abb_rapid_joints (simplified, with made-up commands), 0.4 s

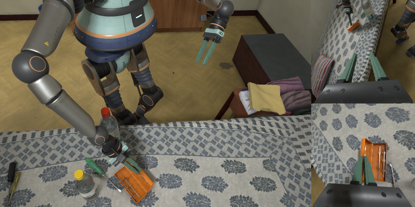R joints 68 60 -125 78 -140 0 85, 478 -384 83, 54 22 -81, -14 -93 -35, 5. L joints 37 45 -42 110 85 -70 103, 420 87 304, 9 -69 -72, -84 34 -42, 40. Torso joints 378. Camera 730 -609 896, -39 50 -77, 76 64 3
T_ROB_R: MoveAbsJ [68.2,60.0,-124.7,78.0,-139.5,0.0,84.6], v10, fine, tool0;
T_ROB_R: g_MoveTo 4.9;
T_ROB_L: MoveAbsJ [37.1,44.9,-42.4,109.8,85.1,-69.6,103.2], v10, fine, tool0;
T_ROB_L: g_MoveTo 40.2;
Set_torso [378.0];

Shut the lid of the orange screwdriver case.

T_ROB_R: MoveAbsJ [69.2,59.0,-128.1,75.5,-137.7,-7.3,86.8], v40, fine, tool0;
T_ROB_R: g_MoveTo 6.1;
